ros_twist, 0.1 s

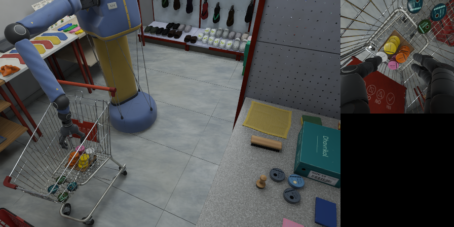R 600 -763 681, -3 -11 -99, -31 -94 11, 79, tips 0 -51 176, 15 50 178, -15 50 178. Base. Camera 1831 -864 1893, -58 44 -69, 64 77 -5

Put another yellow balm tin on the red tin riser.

twist: {linear: {x: 0.003, y: 0.055, z: -0.242}, angular: {x: 0.01, y: 0.05, z: 0.18}}
gripper: {position: 0.079}
thumb: {thumb_x: 0.000, thumb_y: 0.000, thumb_z: 0.000}
index: {index_x: 0.000, index_y: 0.000, index_z: 0.000}
middle: {middle_x: 0.000, middle_y: 0.000, middle_z: 0.000}
cmd_vel: {linear: {x: 0.000, y: 0.000}, angular: {z: 0.00}}
